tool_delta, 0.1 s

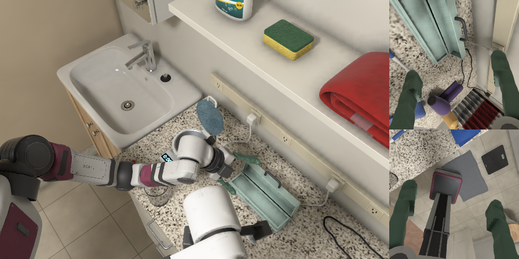R -1 660 193, 0 100 0, -10 0 -99, 100. L 96 898 503, 68 73 3, 62 -60 51, 100. Camera 1086, -4 80 60, 100 5 0

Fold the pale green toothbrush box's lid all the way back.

done
